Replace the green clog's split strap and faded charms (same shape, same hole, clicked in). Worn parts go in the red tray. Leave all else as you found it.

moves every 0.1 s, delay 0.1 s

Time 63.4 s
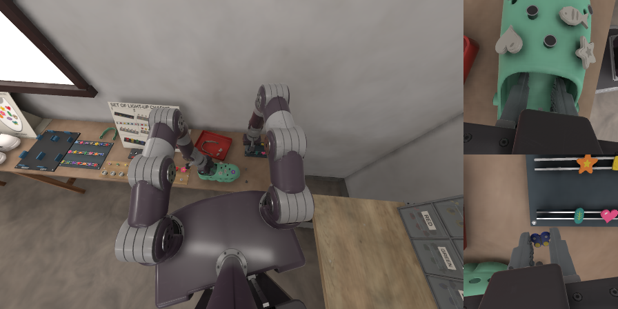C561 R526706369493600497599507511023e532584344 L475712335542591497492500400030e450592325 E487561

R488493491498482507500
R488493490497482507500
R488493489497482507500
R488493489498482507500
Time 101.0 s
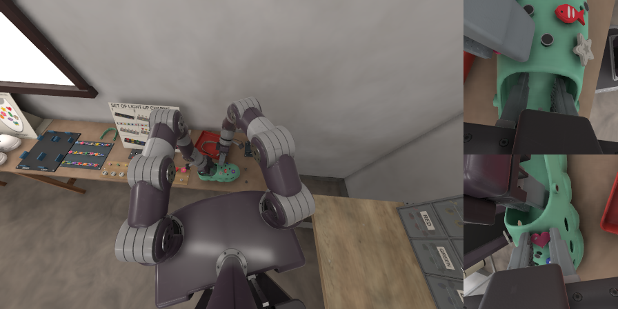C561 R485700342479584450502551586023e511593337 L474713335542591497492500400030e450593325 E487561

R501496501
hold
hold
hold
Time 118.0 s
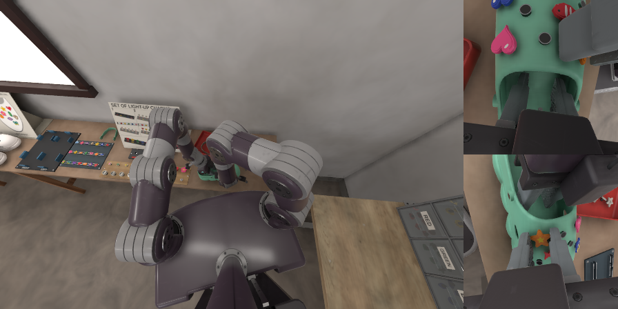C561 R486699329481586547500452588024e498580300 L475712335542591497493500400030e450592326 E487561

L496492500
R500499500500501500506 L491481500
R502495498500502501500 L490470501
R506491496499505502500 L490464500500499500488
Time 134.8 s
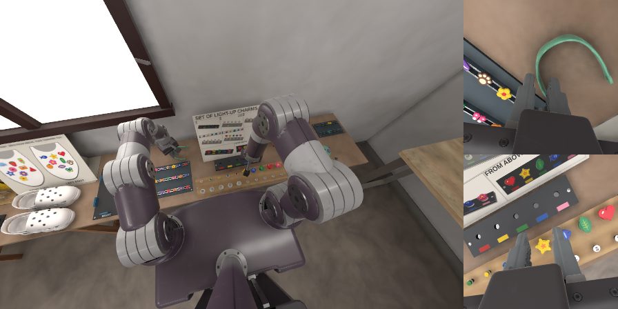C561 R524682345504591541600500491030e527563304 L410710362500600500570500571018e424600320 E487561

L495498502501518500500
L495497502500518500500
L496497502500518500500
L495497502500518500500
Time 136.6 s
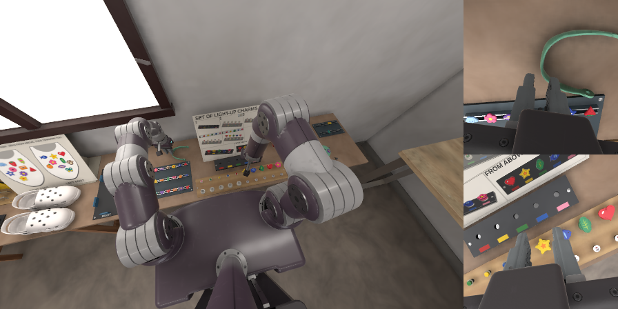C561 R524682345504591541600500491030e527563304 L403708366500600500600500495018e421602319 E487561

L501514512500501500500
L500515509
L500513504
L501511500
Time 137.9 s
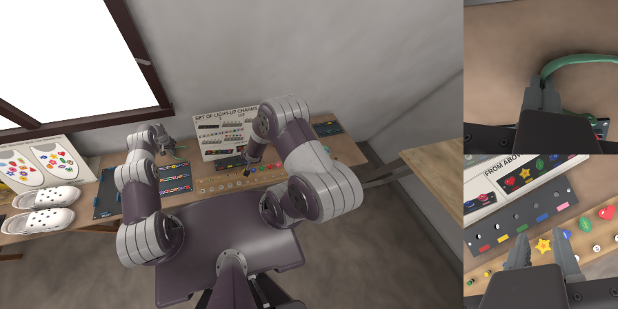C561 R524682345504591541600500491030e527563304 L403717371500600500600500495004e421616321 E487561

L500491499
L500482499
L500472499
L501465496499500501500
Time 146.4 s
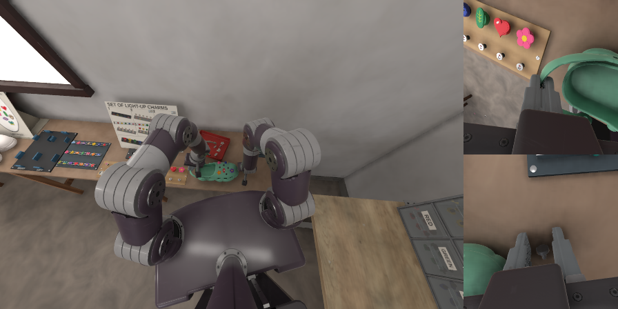C561 R520719346499591541600500503030e522597319 L442696333458591499591542503004e461580307 E487561

R500499499501499500470
hold
R500499499500500500500
hold
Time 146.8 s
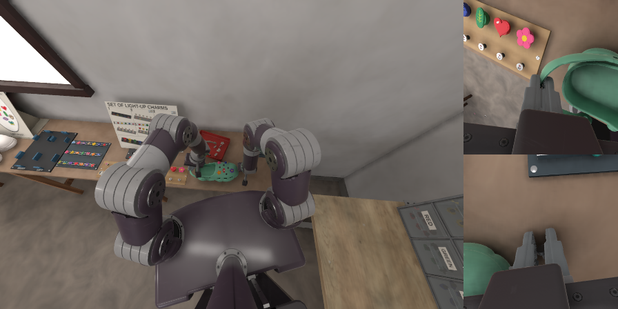C561 R520719346498591542600500504014e522597319 L442696333458591499591542503004e461580307 E487561

R500498499
R500491499
R499482499
R498470500499500501500
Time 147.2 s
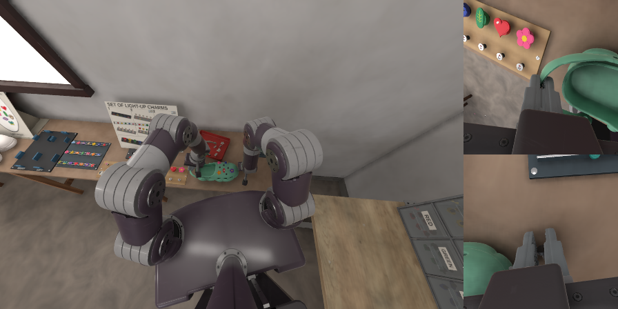C561 R520717346498591541600500504014e522596318 L442696333458591499591542503004e461580307 E487561

R493462502
R479465506497501500500
R463473509494502500500
R452480512491501505500
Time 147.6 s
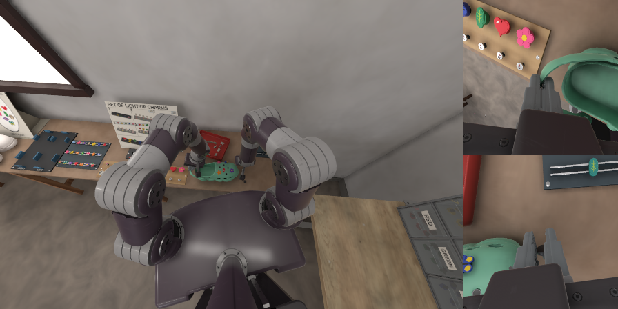C561 R514702349498592539600501503014e520582316 L441696333458591499591542503004e460580308 E487561

R447485512490499510500
R450493511490498513500
R455498510490497514500 L501499499
R460500508490497514500e510528487 Le500501502
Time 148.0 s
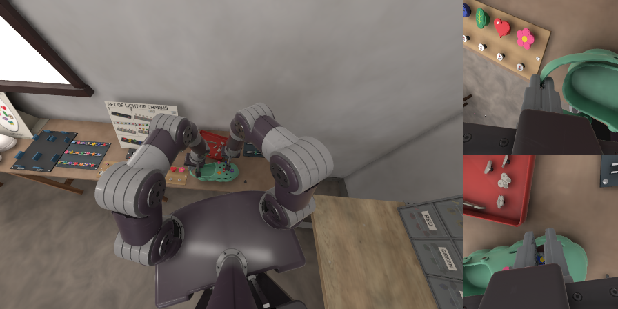C561 R493699353485596525599514502014e515579314 L442696333458591499591542503004e461580307 E487561

R462500506489496516500
R464503506489496517500e501522513
R467503504489496516500
R467506501491496513500
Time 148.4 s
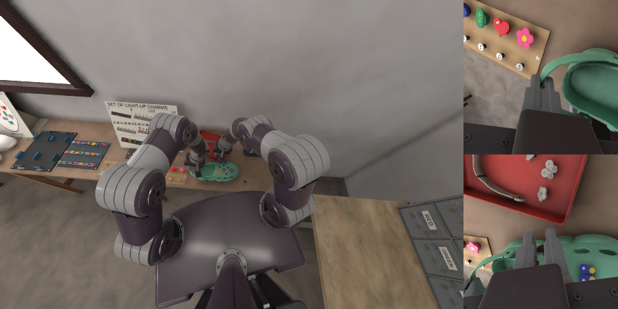C561 R477699356464593508593536503014e517589313 L442695333458591499591542503004e461580308 E487561

R466510499494497510500
R469512496497499506500
R474512495499500503500
R484508495
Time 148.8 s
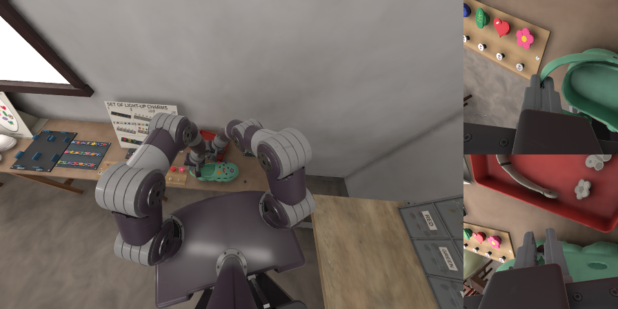C561 R464704356454589499589546502014e513598318 L442695333458591499591542503004e461579307 E487561

R494503497
hold
hold
hold
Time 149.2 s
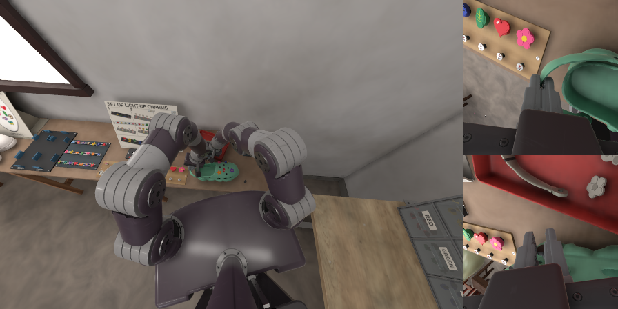C561 R461705355453588499588547502014e511601318 L442695333458591499591542503004e461579307 E487561

R504499499500501500500 L501499501500501500500
R508500499499502500500 L503498502500503500500
R511500499499502500500 L505498503500504500500
R511500499499503500500 L506498503500504500500
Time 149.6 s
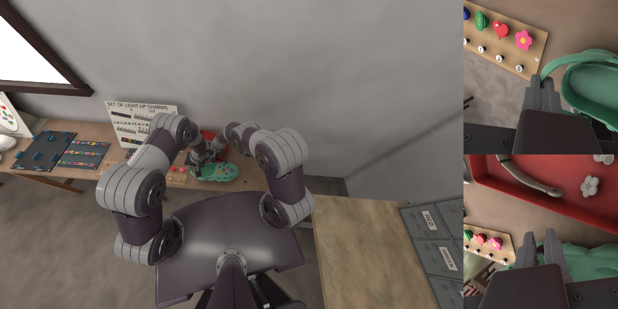C561 R463706355453588499588547500014e512601318 L443695334458591500591542500004e462579307 E487561

R511499499499503500500 L506498503500504500500
R509499499 L506498502500504500500
R506500499500501499500 L507499501
L508499500
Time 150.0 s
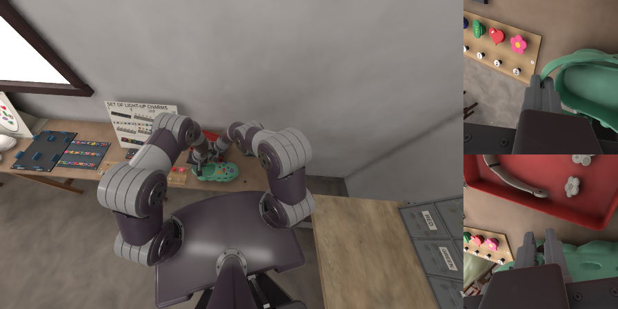C561 R467706355453588500588547497014e514600317 L445695335458591502591542495004e463579307 E487561

R500499499 L507499497
L504499495
L503499496500499500500
L504500497500498500500
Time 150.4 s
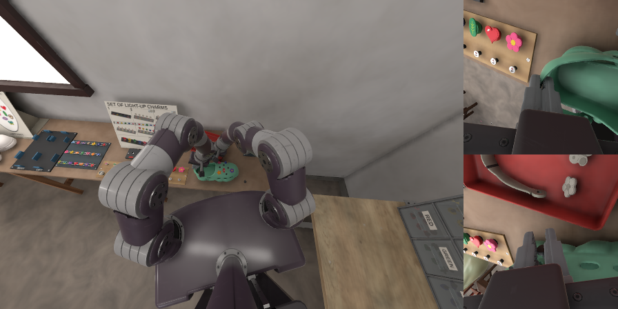C561 R468706355453589500588547496014e514600317 L447694335458591502591542495004e465579307 E487561

L505500498500498500500
L505499498500498500500
L503499498500498500500
L502499498500498499500
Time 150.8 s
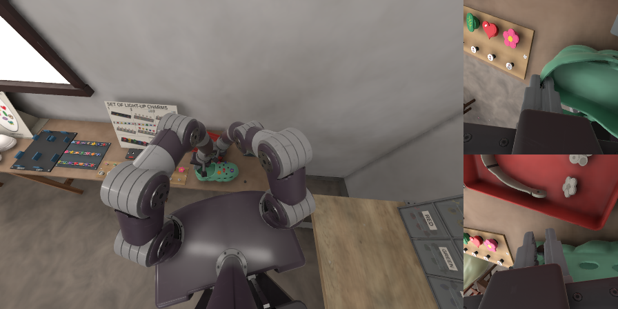C561 R468706355453588500588547497014e514600317 L450695334458591501590543498004e466579307 E487561

L501499498500498499500
L501499499500497500500
L502500499
L502500498500498500500
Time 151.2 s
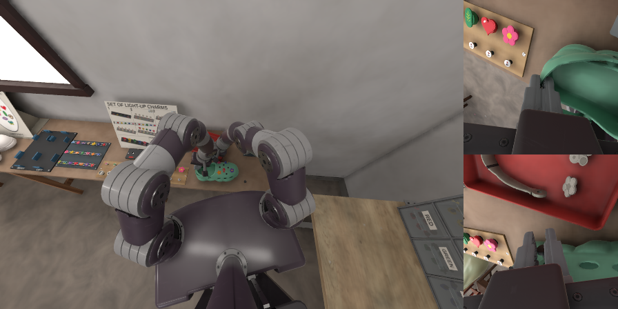C561 R468706355453589500588547497014e514600317 L450695334458591499591542501004e467579307 E487561

hold
hold
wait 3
R501499499
hold
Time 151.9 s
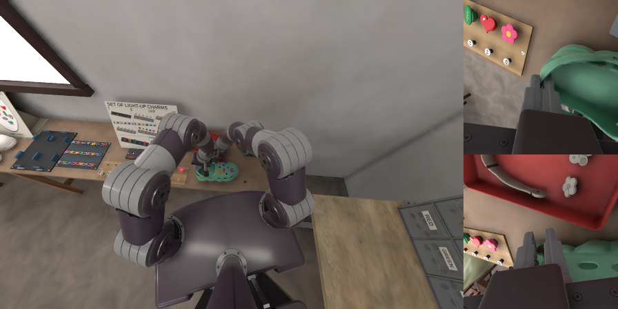C561 R468706355453588500588547497014e514600317 L451695334458591499591542502004e467580307 E487561

hold
hold
R499499495
R499499491
R499499491
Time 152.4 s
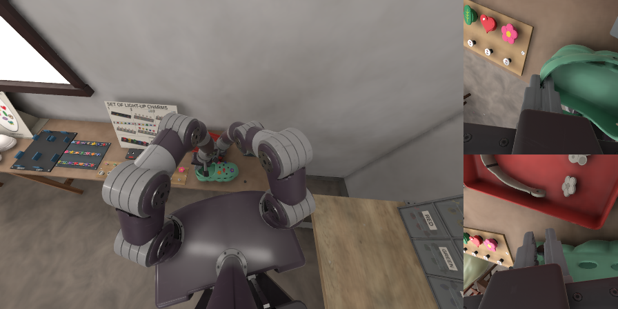C561 R468706354453589500588547497014e514599317 L451695334458591499591542502004e467580307 E487561

R500499494
R500499496
hold
R500500497
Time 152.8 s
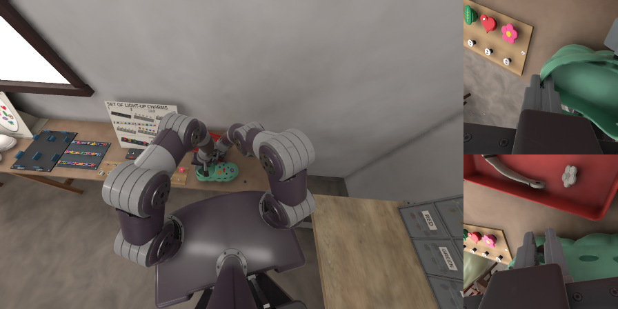C561 R468706352453588500588547497014e514599315 L451695334458591499591542502004e467580307 E487561

R499500497
R499500496
R500500495
R500499496e499498502
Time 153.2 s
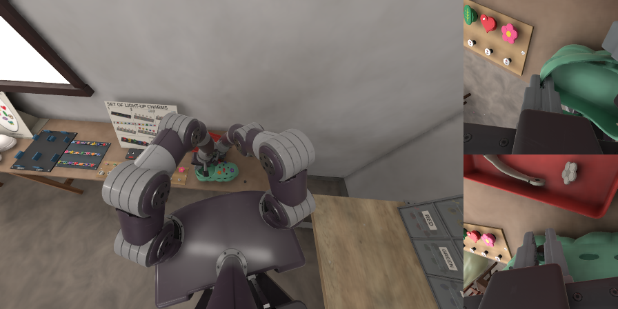C561 R467706351453588500588547497014e514599315 L450695334458591499591542502004e467580307 E487561

hold
hold
hold
L500499499501500500526
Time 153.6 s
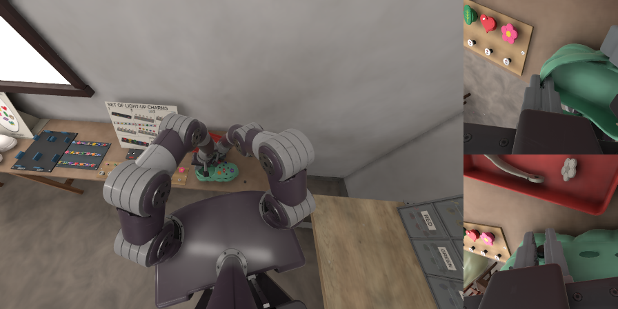C561 R467707350453589500588547497014e514599315 L451696334458591499591542503004e467580307 E487561

hold
hold
hold
hold
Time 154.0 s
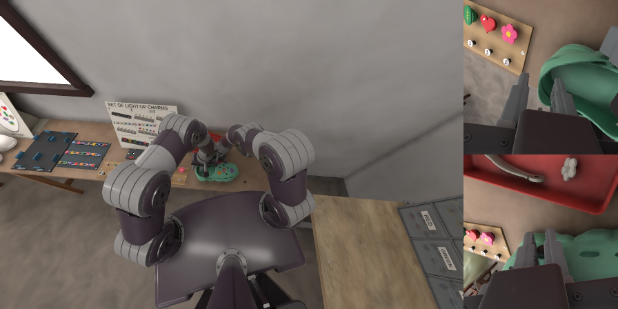C561 R467707350453589500588547497014e514599315 L451696334458591499591542503030e467580307 E487561

L499495499
R500499499500500501500 L498488499500501500500
L498488499500504499500
L500493500500507497500
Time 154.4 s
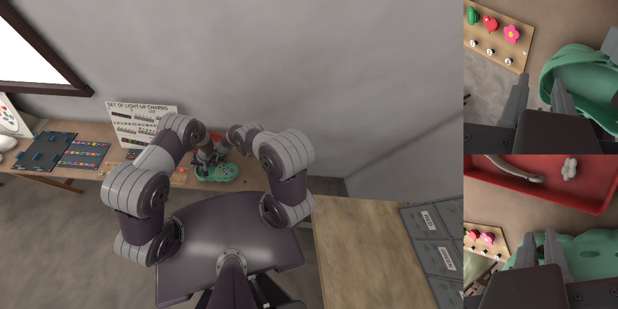C561 R467707350453588500588547497014e514599315 L450693334458591500591542502030e466578306 E487561

L501498500500508496500
L501499500500508496500
L501499500500508497500
L501499500500509497500
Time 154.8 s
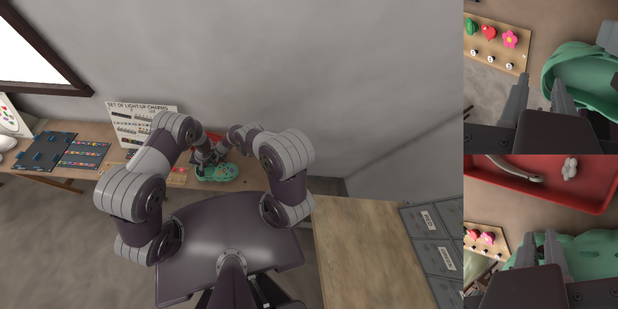C561 R467707350453588500588547497014e514599315 L450692334462593503592538493030e465575305 E487561

L501499500500510496500
L502499500501512495500
L502499500501514494500
L503500500500515493500
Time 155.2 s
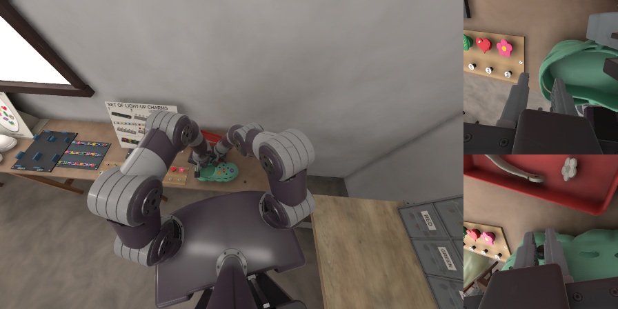C561 R467707350453588500588547497014e514599315 L451692334468594508592533480030e462573303 E487561

L503500500500516492500
L503499501501517492500
L502500500501517493500
L503500500500517493500
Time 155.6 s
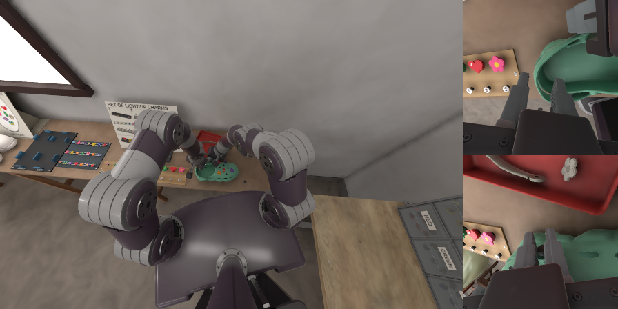C561 R467707350453588500588547497014e514599315 L452692335483597516587522455030e458571302 E487561

L503500499500517492500
L503500499501517492500
L503499499501517493500
L504499499500517493500
